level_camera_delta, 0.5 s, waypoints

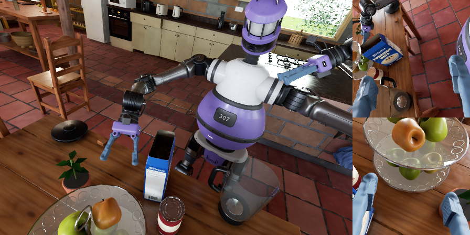R -119 476 393, -6 59 -80, -99 9 14, 91. L 417 201 593, -73 66 14, 37 22 90, 100. Camera 1525, 8 58 81, 99 -14 0

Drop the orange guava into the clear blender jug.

R510492418482509496500 L500500500
